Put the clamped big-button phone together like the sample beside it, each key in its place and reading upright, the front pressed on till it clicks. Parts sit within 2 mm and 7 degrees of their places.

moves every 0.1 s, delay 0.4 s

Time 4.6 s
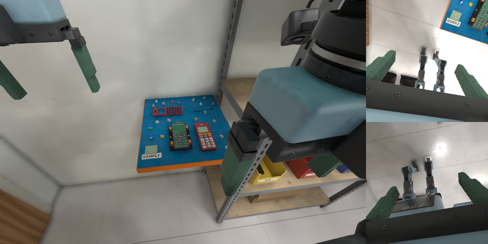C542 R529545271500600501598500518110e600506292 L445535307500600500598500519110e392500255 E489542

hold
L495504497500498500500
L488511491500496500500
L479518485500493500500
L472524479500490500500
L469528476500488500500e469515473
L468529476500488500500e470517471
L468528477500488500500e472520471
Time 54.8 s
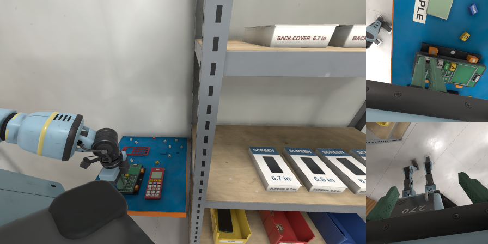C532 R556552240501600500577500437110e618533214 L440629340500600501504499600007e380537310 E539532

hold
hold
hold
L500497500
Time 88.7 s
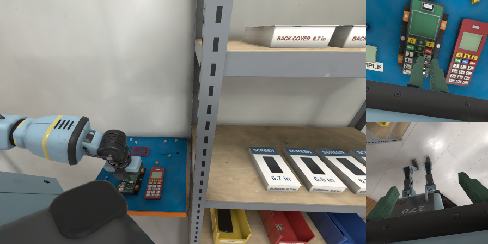C532 R556552240501600500577500437110e618533213 L449625345501598521600500495013e381543312 E539532

hold
hold
hold
L500500500500500500510
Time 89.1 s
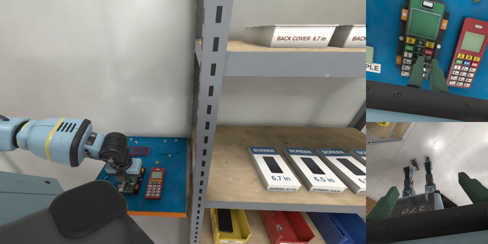C532 R556552240501600500577500437110e618533213 L449629345501598521600500496013e381545313 E539532

hold
hold
hold
L500496500
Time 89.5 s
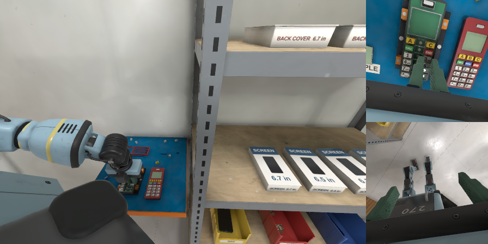C532 R556552240501600500577500437110e618533213 L450629345501598521600500496022e381545313 E539532

L500490500
L502489505499495500500
L506494513497484500500
L511499521494471499500
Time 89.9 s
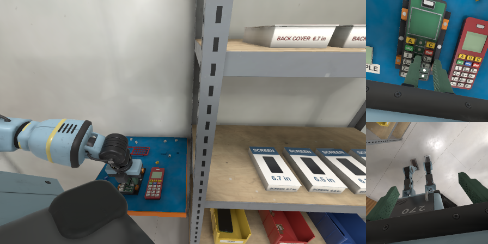C532 R556552240501600500577500437110e618533213 L450628345501598521600500496023e381545313 E539532

L514501529492461497500
L517500534491455496500
L518500534492453495500
L518500534493453494500
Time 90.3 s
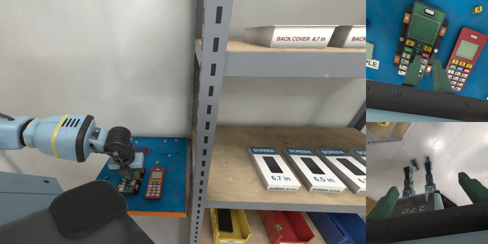C532 R556552240501600500577500437110e618533213 L452625350497599516598500520023e384550317 E539532

L517500534495454493500e521516514
L517500534496454492500
L518500535498453491500
L518500535500453490500
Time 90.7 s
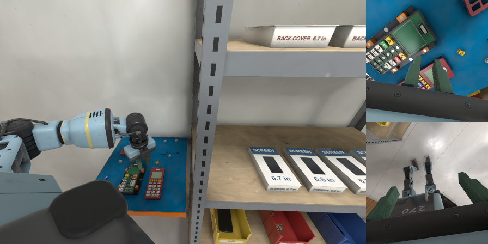C532 R556552240501600500577500437110e618533213 L460625365499600501562500578023e394564325 E539532

L517500534502453491500
L517500534503453491500
L518500534505453491500
L518500535507453492500
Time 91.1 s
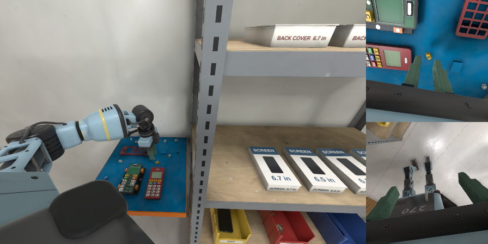C532 R556552240501600500577500437110e618533213 L467625380513599501496500600023e402569329 E539532

L517500535508453494500
L518500535509453495500
L518500535510453496500
L518501535510453498500
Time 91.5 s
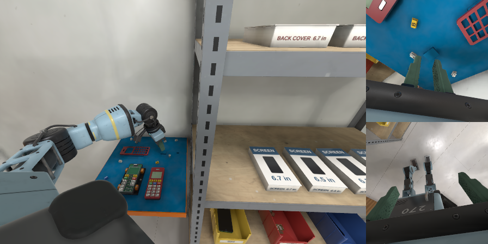C532 R556552240501600500577499437110e618533213 L475625395519596520431499572023e409573332 E539532

L518502535510453500500
L516507531510458502500
L513515525508466503500
L508515516505478502500e545496502
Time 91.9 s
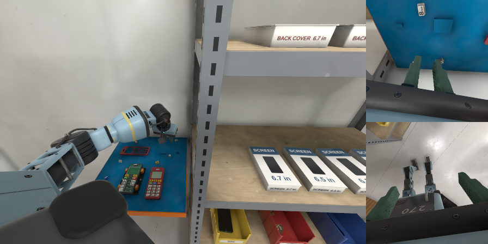C532 R556552240501600500577499437110e618533213 L483625410503591541400499509023e425579336 E539532

L504507506503491501500
L500500502502498501500
hold
hold
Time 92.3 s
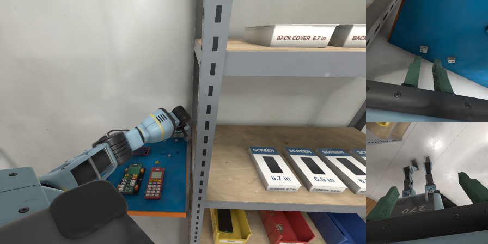C532 R556552240501600500577499437110e618533213 L488631421479587545409499459023e449580338 E539532

L501505501
L501510501
L501510500
L500506500
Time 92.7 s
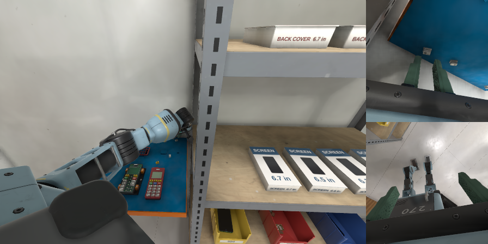C532 R557552240501600500577499437110e618533213 L489631422477586546410499457023e451580339 E539532

L500503500
hold
hold
L501500500500500500488
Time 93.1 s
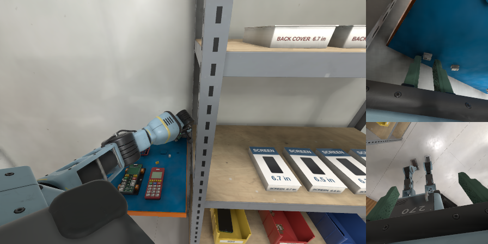C532 R557552240501600500577500437110e618533213 L489634422477586546410499457023e452581338 E539532

hold
L500500500
L499500500500500500497
L500499500500500500497
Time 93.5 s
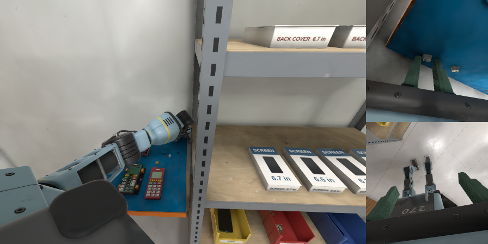C532 R557552240501600500577500437110e618533213 L489635422477586546410499457013e452581338 E539532

L500492500
L500484499500502500500
L496479492500510500500
L492478485500518499500
L488483479500526500500
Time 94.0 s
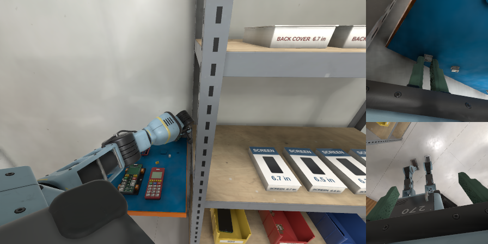C532 R557552240501600500577500437110e618533213 L489634422477586546410499457013e452581338 E539532

L486492473500534500500
L485499468499539500500
L483500464499545500500
L481500460499550500500
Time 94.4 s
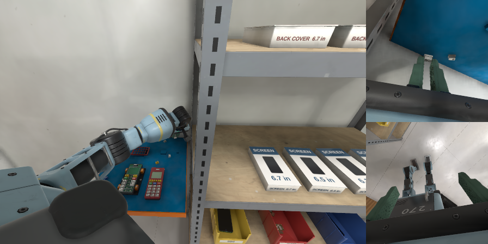C532 R557552240501600500577500437110e618533213 L487625418487586550403499475013e434579338 E539532

L482500462500547500500e447467479
L485500467500542499500
L486500470499539499500
L486501470499537500500
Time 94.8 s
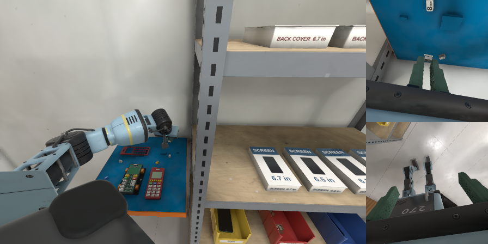C532 R557552240501600500577500437110e618533213 L480625403517586548407498537013e405573330 E539532

L485501471500536500500
L485500471500537499500
L486500471499538499500
L486500470499539500500
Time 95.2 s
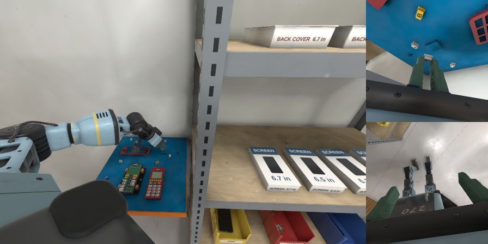C532 R557552240501600500577500437110e618533213 L473625388542586528446498584013e392562324 E539532

L484500467500542500500
L482500462500548500500
L481501458500552500500
L480501458500553500500
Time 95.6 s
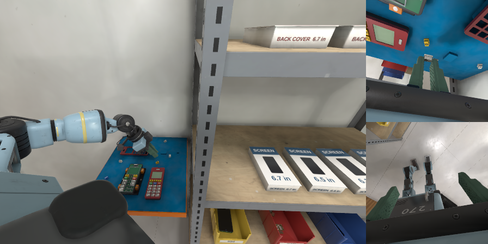C532 R557552240501600500577500437110e618533213 L467625375551586501499499600013e388557321 E539532

L480500458500553500500
L480501458500553500500
L482501463500547501500
L485501470500538501500
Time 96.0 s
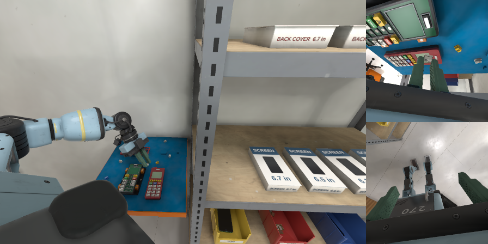C532 R557552240501600500577500437110e618533213 L459625359539586468566499575013e389558321 E539532

L490500481500525501500
L495501492499511501500
hold
L500500501500500500500
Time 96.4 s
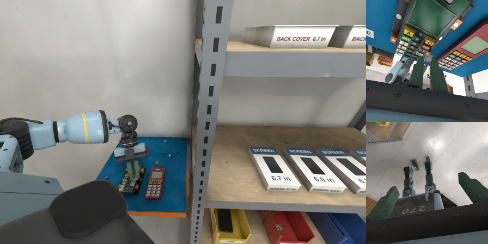C532 R557552240501600500577500437110e618533213 L451625342507586450599499512013e390560322 E539532

hold
L501503500
L501509500
L500511500
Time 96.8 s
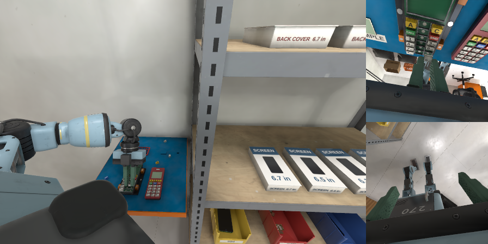C532 R557552240501600500577499437110e618533213 L449625338498586449600499496013e390560322 E539532

L500508500
L500505500
hold
hold
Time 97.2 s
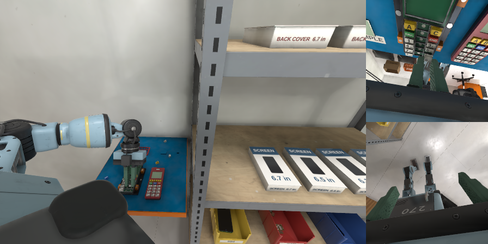C532 R557552240501600500577500437110e618533213 L449627338498586449600499496013e390561322 E539532

hold
hold
L500500500500500500510
hold
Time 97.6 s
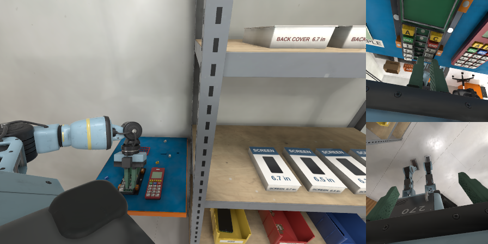C532 R557552240501600500577500437110e618533213 L449629338498586449600499496013e391562322 E539532

hold
hold
L500496500
L500490500
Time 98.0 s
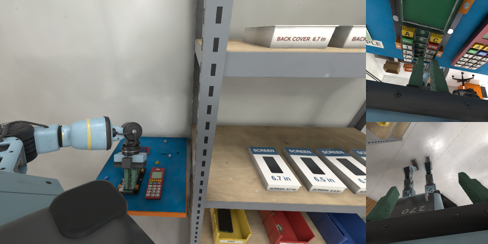C532 R557552240501600500577500437110e618533213 L449629338498586449600499496023e391562322 E539532

L503489508500494500500
L507494521499483500500
L512499537499471500500e506502505
L516500551498460499500e509506507
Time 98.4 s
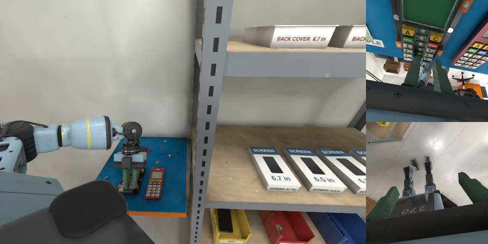C532 R557552240501600500577500437110e618533213 L449627338498586449600499496023e390561322 E539532

L519499559498453499500
L520500560498451499500
L520500561499451498500
L519501560500451498500
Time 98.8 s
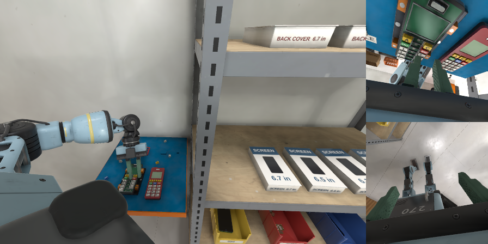C532 R556552240501600500577500437110e618533213 L454625353520585451593499537023e393562324 E539532

L519501561500451498500
L520500561500451498500
L520501560501452498500
L519501559501452498500
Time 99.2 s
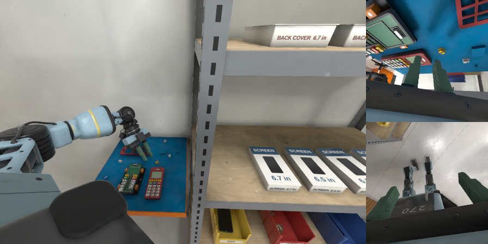C532 R556552240501600500577500437110e618533213 L463625379550583476544499590023e397567327 E539532

L517506554501457498500
L515514544502465498500
L511516529502476499500
L505509513502488499500
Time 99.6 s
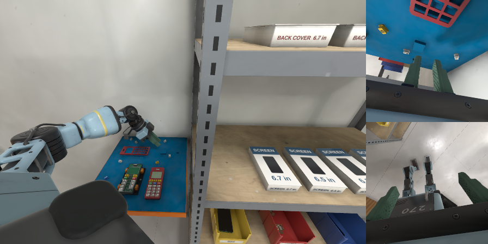C532 R556552240501600500577499437110e618533213 L471625406556581516473499596023e404570330 E539532

L501503503
hold
hold
hold
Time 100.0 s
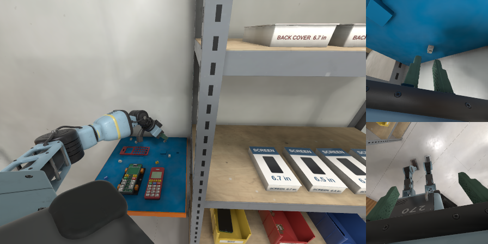C532 R556552240501600500577499437110e618533213 L475630419548580537440499580023e411574333 E539532

L500506500
L499511499500500501500
L500510499
L500505501500500500500
L500503501
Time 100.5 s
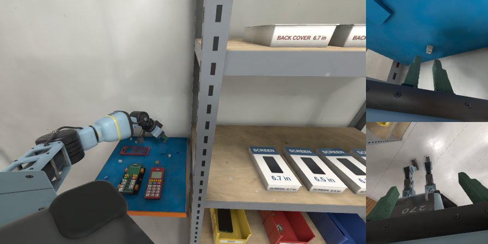C532 R556552240501600500577500437110e618533213 L475630419548579538440498580023e411575333 E539532

L500501500
hold
hold
L500500500500500500485
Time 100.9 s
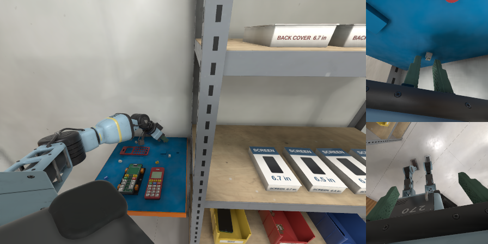C532 R556552240501600500577500437110e618533213 L475634419547580538440498580023e412576333 E539532

hold
hold
hold
L500499500
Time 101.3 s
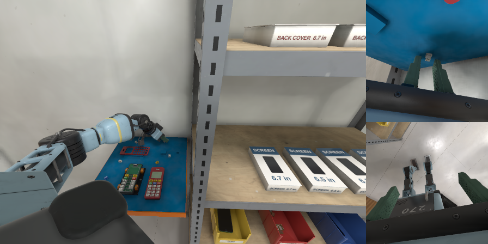C532 R556552240501600500577500437110e618533213 L475634419547580538440498580014e412576333 E539532

L500492500500500500497
L499483498
L496477487500503500500
L493476475500506500500
L488485461500509500500
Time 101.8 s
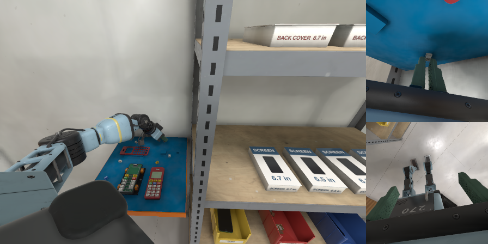C532 R556552240501600500577500437110e618533213 L475633419547580537440498580007e412575333 E539532

L486495451499512500500
L485500447499513500500
L484501447500513500500
L484501446500513500500
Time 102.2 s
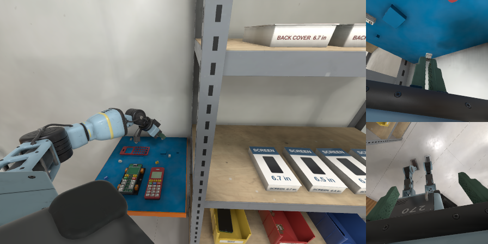C532 R556552240501600500577500437110e618533213 L472624409550580534446498584007e400568328 E539532

L484501446499514500500
L484501446499514500500
L485501447499513499500e484469479
L485500447499513499500e485475478
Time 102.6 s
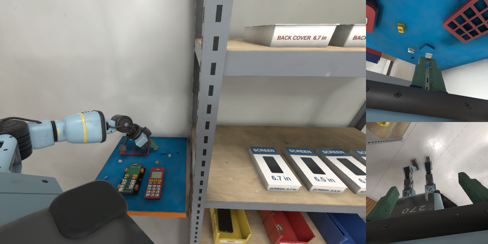C532 R556552240501600500577500437110e618533213 L465624386555580524463497593007e386555319 E539532

L484500447500513500500
L484501447500513500500
L485501448499513500500
L487500457499510500500
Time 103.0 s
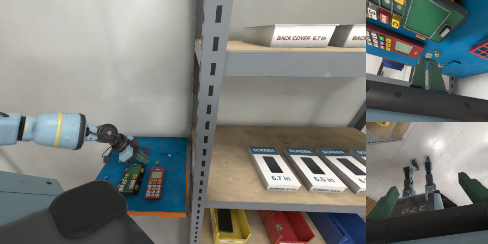C532 R557552240501600500577500437110e618533213 L459624363559580512482498598007e379542310 E539532

L490500468500508500500
L495501483
hold
hold
